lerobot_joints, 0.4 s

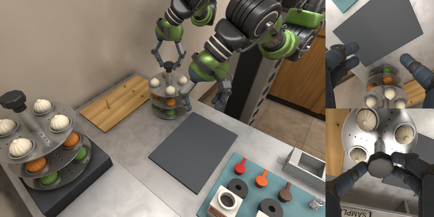R joints -33 10 112 -42 -108 -109, 487 -37 218, 9 6 -99, -59 81 0, 31, tips 0 -25 145, 12 24 146, -12 23 146. L joints 1 12 112 19 -87 155, 563 192 226, 0 0 -100, 87 -49 0, 59, tips 0 39 145, 12 -38 147, -12 -38 147. Torso joints 762. Base. Camera 876 417 575, -44 -57 -70, -77 64 -3
{"right_j1.pos": -33.5, "right_j2.pos": 10.0, "right_j3.pos": 112.2, "right_j4.pos": -42.4, "right_j5.pos": -108.3, "right_j6.pos": -109.1, "right_grip.pos": 25, "right_thumb_x.pos": 0.0, "right_thumb_y.pos": -25.1, "right_thumb_z.pos": 144.9, "right_index_x.pos": 11.5, "right_index_y.pos": 23.8, "right_index_z.pos": 146.2, "right_middle_x.pos": -11.5, "right_middle_y.pos": 23.2, "right_middle_z.pos": 146.4, "left_j1.pos": 0.7, "left_j2.pos": 11.6, "left_j3.pos": 111.9, "left_j4.pos": 18.5, "left_j5.pos": -87.4, "left_j6.pos": 155.5, "left_grip.pos": 47, "left_thumb_x.pos": 0.0, "left_thumb_y.pos": 38.7, "left_thumb_z.pos": 145.4, "left_index_x.pos": 11.5, "left_index_y.pos": -37.5, "left_index_z.pos": 147.0, "left_middle_x.pos": -11.5, "left_middle_y.pos": -37.6, "left_middle_z.pos": 146.5, "t1.pos": 761.5, "forward.pos": 0.0, "left.pos": 0.0, "turn_left.pos": 0.0}

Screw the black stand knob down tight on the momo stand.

{"right_j1.pos": -31.8, "right_j2.pos": 7.5, "right_j3.pos": 116.8, "right_j4.pos": -34.8, "right_j5.pos": -98.9, "right_j6.pos": -124.3, "right_grip.pos": 40, "right_thumb_x.pos": 0.0, "right_thumb_y.pos": -35.0, "right_thumb_z.pos": 145.0, "right_index_x.pos": 11.5, "right_index_y.pos": 32.4, "right_index_z.pos": 146.2, "right_middle_x.pos": -11.5, "right_middle_y.pos": 32.9, "right_middle_z.pos": 146.3, "left_j1.pos": 0.6, "left_j2.pos": 11.6, "left_j3.pos": 111.9, "left_j4.pos": 18.5, "left_j5.pos": -87.4, "left_j6.pos": 155.5, "left_grip.pos": 47, "left_thumb_x.pos": 0.0, "left_thumb_y.pos": 39.0, "left_thumb_z.pos": 145.4, "left_index_x.pos": 11.5, "left_index_y.pos": -37.9, "left_index_z.pos": 147.0, "left_middle_x.pos": -11.5, "left_middle_y.pos": -37.9, "left_middle_z.pos": 146.6, "t1.pos": 761.6, "forward.pos": 0.0, "left.pos": -0.1, "turn_left.pos": 0.0}
